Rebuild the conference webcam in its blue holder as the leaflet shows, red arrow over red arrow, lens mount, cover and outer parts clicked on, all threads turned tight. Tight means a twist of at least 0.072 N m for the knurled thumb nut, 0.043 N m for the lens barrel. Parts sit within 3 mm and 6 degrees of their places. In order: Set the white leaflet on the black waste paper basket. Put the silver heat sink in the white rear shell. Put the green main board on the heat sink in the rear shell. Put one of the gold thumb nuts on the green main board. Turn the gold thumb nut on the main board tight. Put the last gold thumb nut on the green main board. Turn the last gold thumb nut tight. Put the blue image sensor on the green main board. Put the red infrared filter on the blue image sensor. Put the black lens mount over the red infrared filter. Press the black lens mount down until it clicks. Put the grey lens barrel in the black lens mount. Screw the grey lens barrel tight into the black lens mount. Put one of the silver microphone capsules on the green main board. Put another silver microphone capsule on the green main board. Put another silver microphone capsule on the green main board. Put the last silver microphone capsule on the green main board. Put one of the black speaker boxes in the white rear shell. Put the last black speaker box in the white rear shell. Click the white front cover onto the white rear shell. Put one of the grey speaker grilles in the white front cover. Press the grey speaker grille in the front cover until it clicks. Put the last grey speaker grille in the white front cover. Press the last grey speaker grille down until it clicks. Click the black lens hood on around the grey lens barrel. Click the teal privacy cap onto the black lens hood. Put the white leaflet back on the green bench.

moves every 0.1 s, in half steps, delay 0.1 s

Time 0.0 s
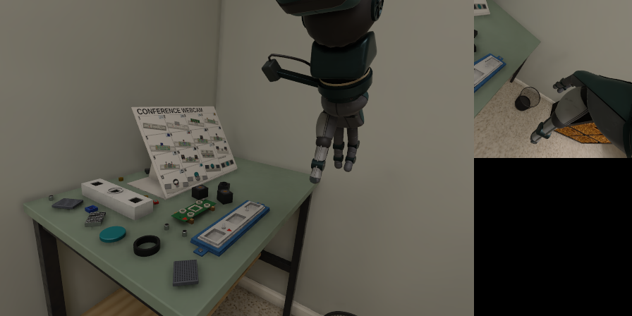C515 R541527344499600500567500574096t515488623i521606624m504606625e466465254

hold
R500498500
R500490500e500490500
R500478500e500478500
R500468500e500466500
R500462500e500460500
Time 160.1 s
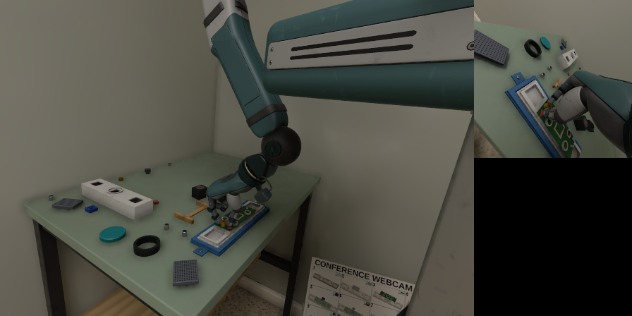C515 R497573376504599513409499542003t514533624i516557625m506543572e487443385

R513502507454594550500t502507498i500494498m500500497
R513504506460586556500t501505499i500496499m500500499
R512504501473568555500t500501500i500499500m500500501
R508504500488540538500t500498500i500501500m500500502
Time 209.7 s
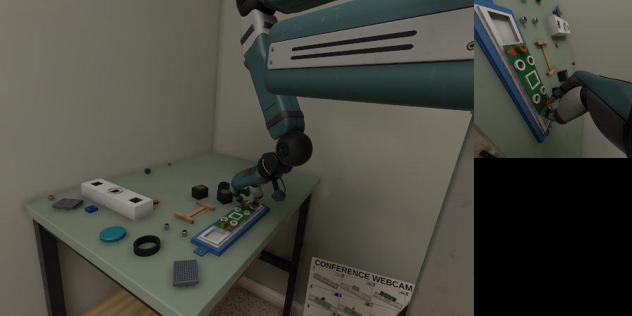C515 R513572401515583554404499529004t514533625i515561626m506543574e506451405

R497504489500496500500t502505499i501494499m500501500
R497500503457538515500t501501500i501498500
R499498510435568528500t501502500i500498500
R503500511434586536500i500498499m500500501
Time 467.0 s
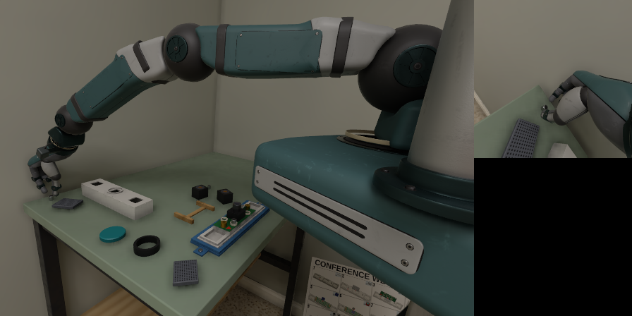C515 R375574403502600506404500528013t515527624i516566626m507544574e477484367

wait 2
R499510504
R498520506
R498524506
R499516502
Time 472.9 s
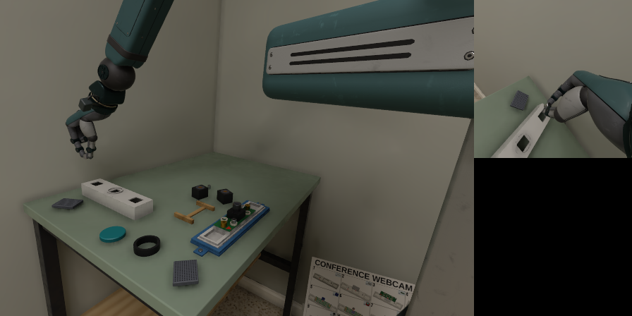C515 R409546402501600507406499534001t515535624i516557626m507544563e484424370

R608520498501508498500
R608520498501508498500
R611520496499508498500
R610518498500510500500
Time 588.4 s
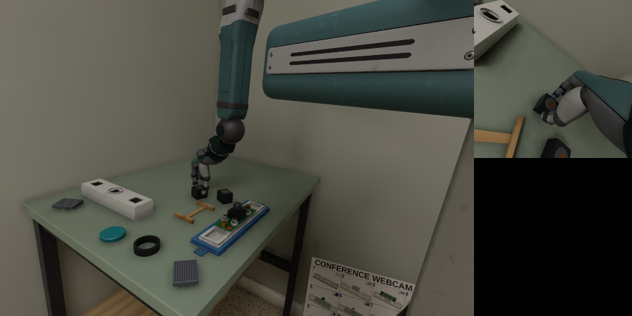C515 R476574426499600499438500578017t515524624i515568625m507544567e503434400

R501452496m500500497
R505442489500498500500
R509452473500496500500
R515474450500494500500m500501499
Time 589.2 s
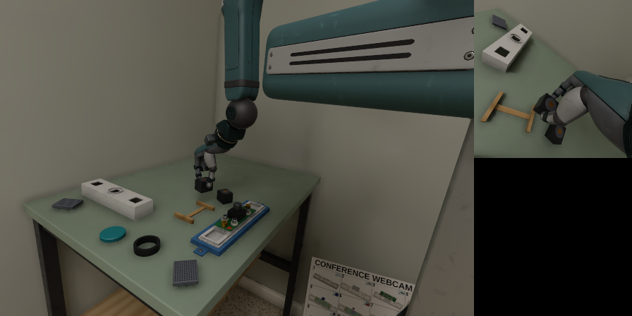C515 R482562406499600498432500573017t515524624i515568625m507545563e501422393

R528502402500486500500
R529500400498484499500
R528500402498482499500
R528500404499482502500
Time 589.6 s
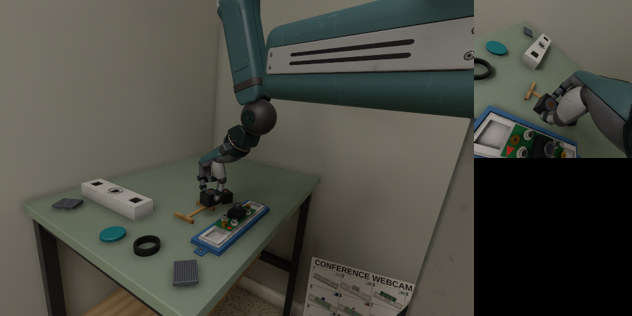C515 R488562388499600498425500566017t515524624i515568625m507545563e496424388

R525506414498482501500
R518516430498484499500
R513524452498488499500
R507526475
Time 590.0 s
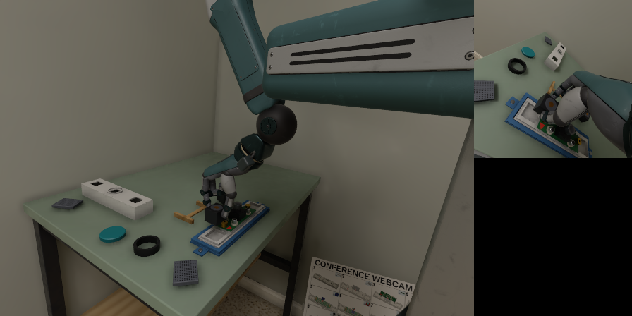C515 R493564371499600497417501556017t515524624i515568625m507545563e488431381

R502520492
R499510498
hold
R500500500
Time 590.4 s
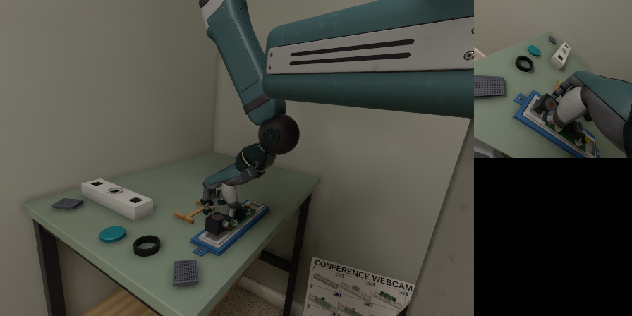C515 R493568369499600497417501555017t515524624i515568625m507545563e485437379

hold
hold
hold
hold
R500510500
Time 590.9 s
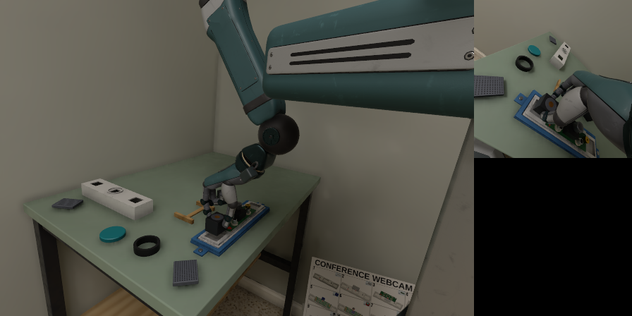C515 R493568369499600497417501555017t515524624i515568625m507545563e485437379

R500518500501498498500
R500518500
R498512499500500500500
R500510500
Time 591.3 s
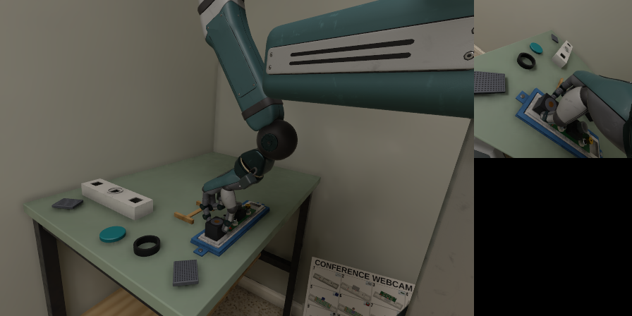C515 R493571369500600497416501555017t515524624i515568625m507545563e484440379

R502512501
hold
hold
R500500500
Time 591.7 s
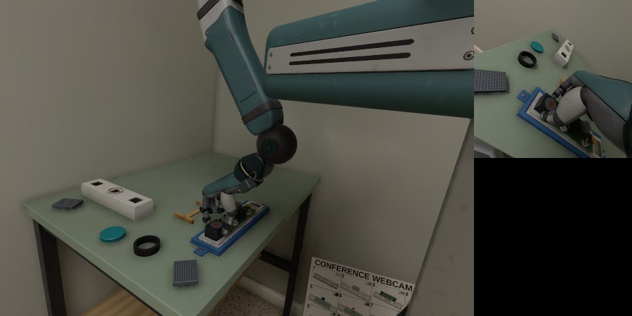C515 R493573369500600497416501555017t515524624i515568625m507545563e484442380

hold
Rt500508498i501492498
Rt500503500i500497500
Rt500499500i500501500
Rt500497500i500503500
Rt500495500i500505500
hold
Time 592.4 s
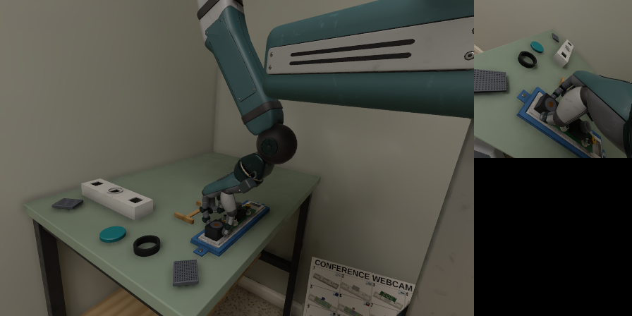C515 R493573369500600497416501555020t515522625i515570626m507545563e484442380

Rt500498500i500503500m500499503
Rm500500506
Rm500500506
Rm500500506
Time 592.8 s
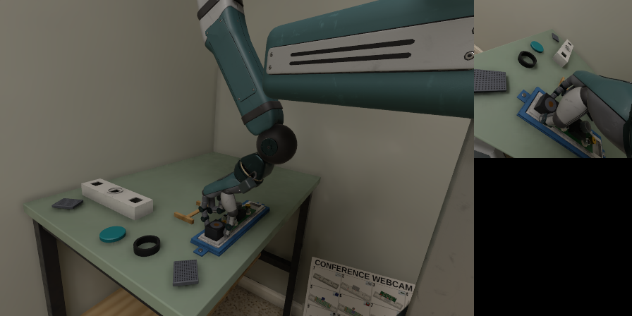C515 R493573369500600497416501555025t515519625i515574626m507544566e484442380

Rm500499505
Rm500499504
hold
R500496500
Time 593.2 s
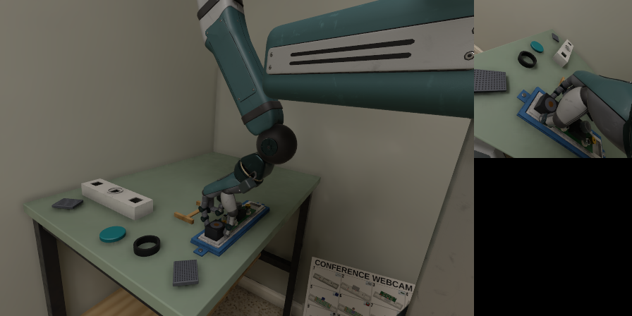C515 R493573369500600497416501555025t515519625i515574626m507543573e484442380

R500480500
R499464502
R500462508
R499470518502504499500
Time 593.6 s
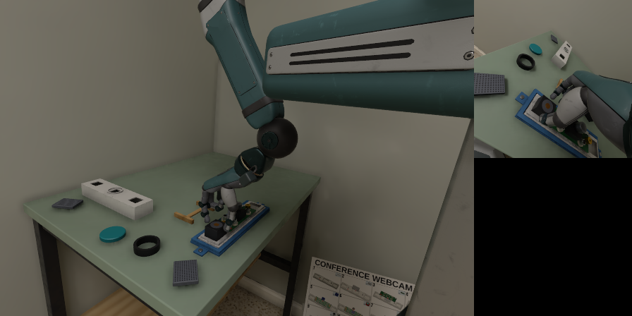C515 R493569369500600497416501555025t515519625i515574626m507543574e485437379

R495484544502506499500
R490496570505510497500t500495500i500506500
R491500589507512496500t500494500
R494500600507512496500
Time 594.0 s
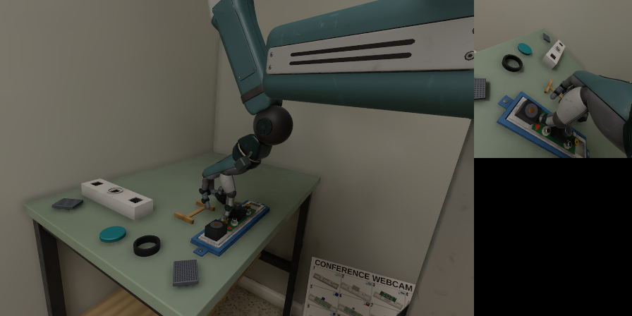C515 R492565381501600500420501560028t515517625i515577626m507543574e493429387

R499500605510512494500
R507500607508512494500
R514498605508512494500
R518498602508510494500
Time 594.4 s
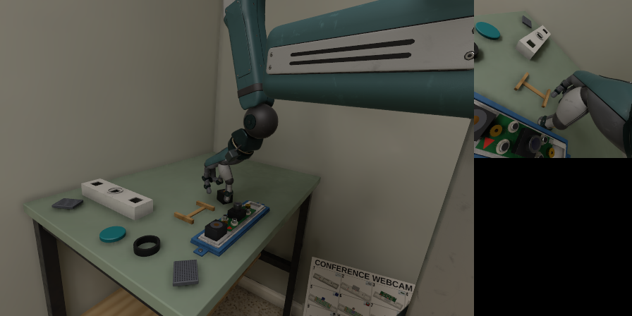C515 R492565400505600505425501566033t515513625i515580626m507543574e501426395

R519504586505508495500
R517508569505506495500
R512516542503504497500
R507522519
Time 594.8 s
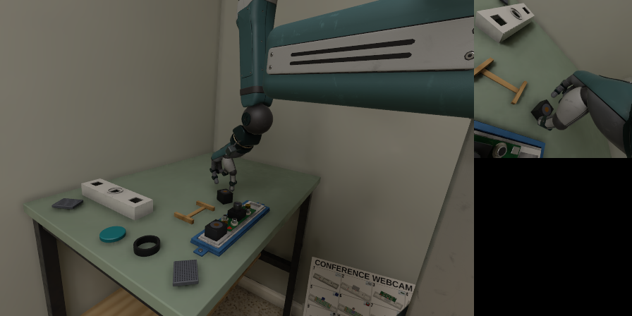C515 R495566419509599509429500570033t515513625i515580626m507543574e510425401

R502516507
R501506502502500501500
hold
hold
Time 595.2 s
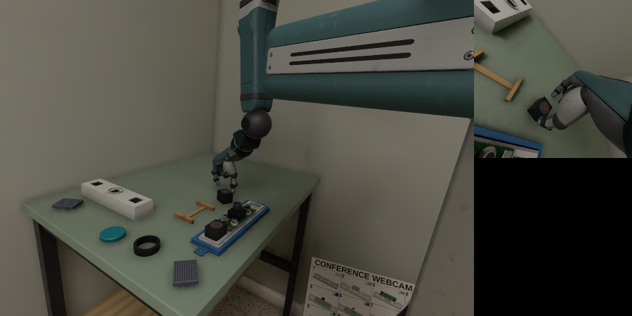C515 R496569421510599509430500571033t515513625i515580626m507543574e511428403

hold
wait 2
R500514500
R500528500
R500530500501498498500
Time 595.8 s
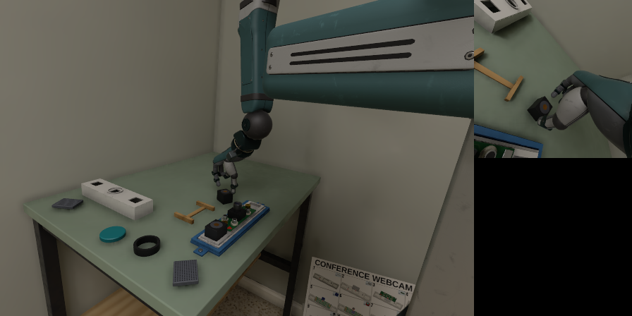C515 R496571421510599509430500571033t515513625i515580626m507543574e510431404

R499522502
R500512500
hold
hold
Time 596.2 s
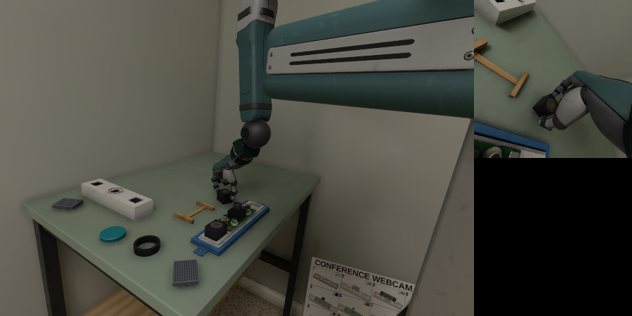C515 R496575421510599510429501570033t515513625i515580626m507543574e510434405

Rt500507500i500495500
hold
Ri500495500
Rt500505500i500494500
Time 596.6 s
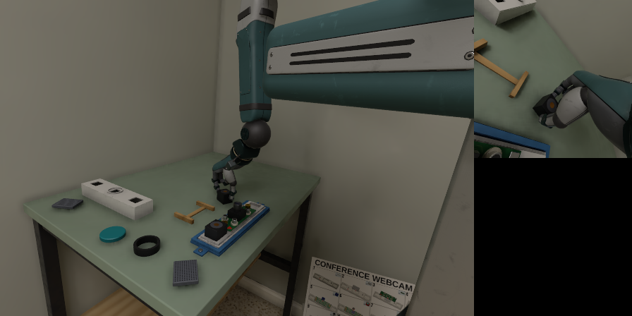C515 R496575421510599510429501570025t515519625i515575626m507543574e510434405

Rt500504500i500495500
Rt500502499i500497499
Rt500506499i501494499m500501499
Rt500510498i501490498m500500497
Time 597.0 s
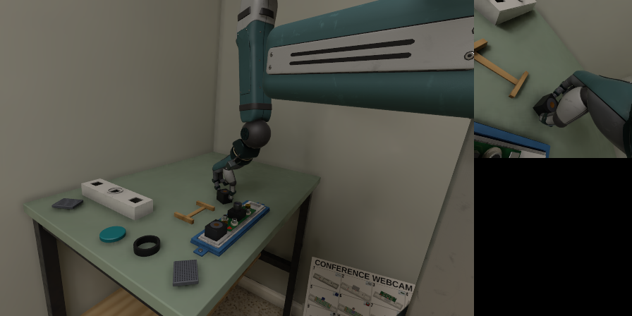C515 R496575421510599510429501570023t515520624i515573625m507543574e510434405

Rt501510498
R502500501497508505500t501511498i501490498m500500497
R502500501494518509500i501489498m500500497
R503500503491524512500m500500497
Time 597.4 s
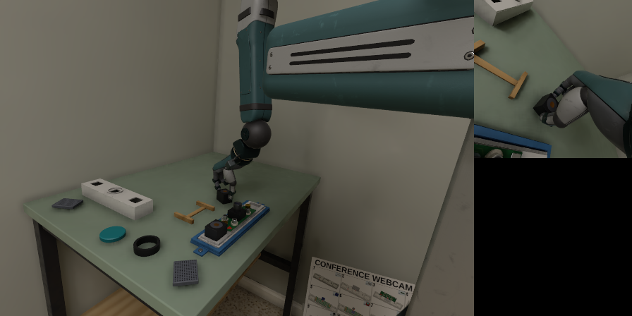C515 R496575421508599508432500573021t515521624i515572625m507543570e510434405

R503498503488526513500m500500497
R503500503488528515500
R504500501490528516500m500500497
R504500501491528518500
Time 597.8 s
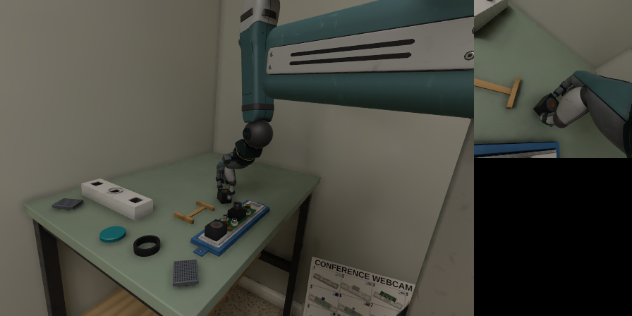C515 R496575422498600499448500585021t515521624i515572625m507543567e511434406

R504500501491528518500m500500497
R504502501491528518500
R504502501493528519500
R506502500495528519500i501490498m500501499
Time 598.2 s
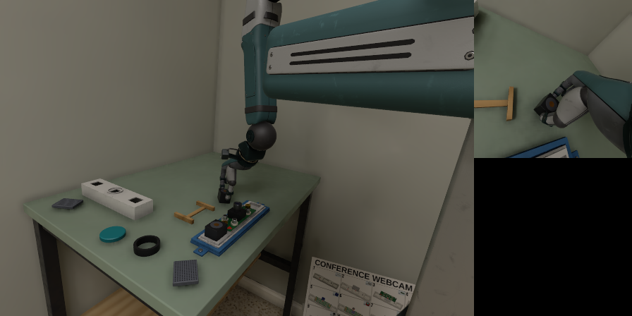C515 R496575422484599494467500594021t515521624i515572625m507543564e512436407

R506502500494528521500
R504502499494526521500
R505504497496526522500
R505504497498526522500
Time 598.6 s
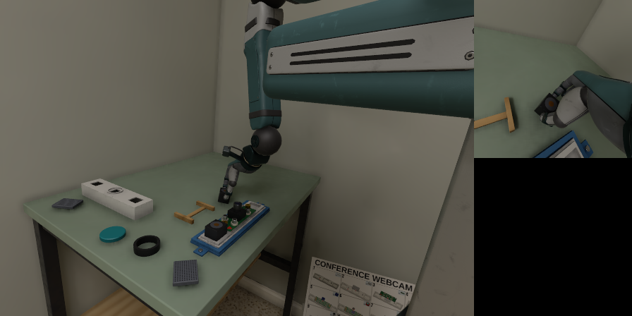C515 R497575422465594496490500599022t515521624i515572625m507544563e513440408

R505504497500524525500
R505504497500524525500
R505504497502522525500
R505504497503522528500
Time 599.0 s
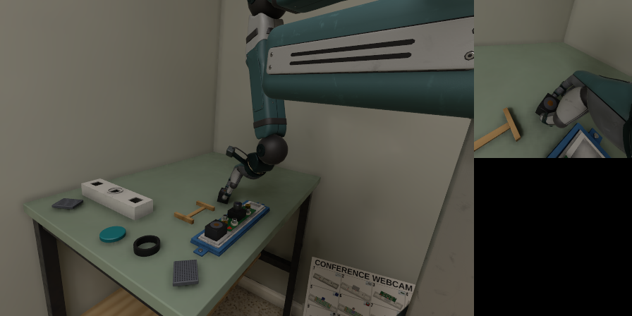C515 R497575421449586504507500600022t515521624i515572625m507544563e514446410

R505504497503520528500
R502506499505518528500
R503506497505518528500
R503506497505514526500
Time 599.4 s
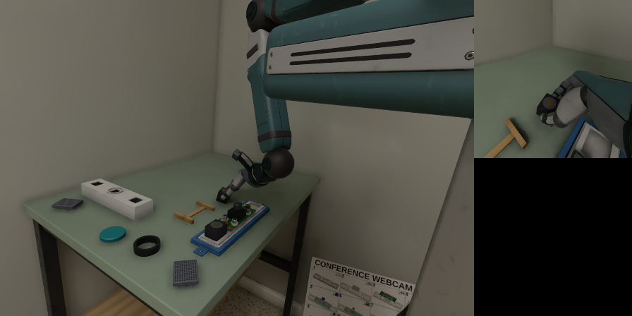C515 R497575421435575513520500598022t515522624i515572625m507544563e514453410

R502504499505510520500
R502502499503506511500
hold
hold
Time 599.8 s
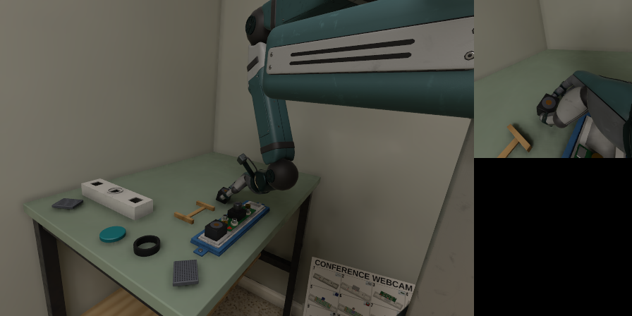C515 R497575421427566520526500597022t515522624i515572625m507544563e514461410

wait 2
Rt501505499i501495499
Rt499500500i500499500
Rt500498500i500502500
Rt500496500i500504500
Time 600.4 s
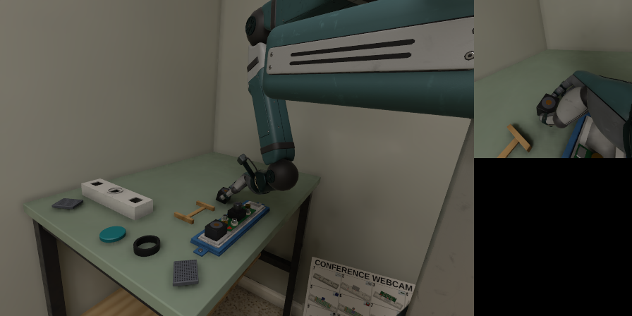C515 R497575421427566520526500597023t515520624i515573625m507544563e514461410

Rt500496500i500504500
Ri500503500m500500501
Rt500498500i500502500m500499505
Rm500498507
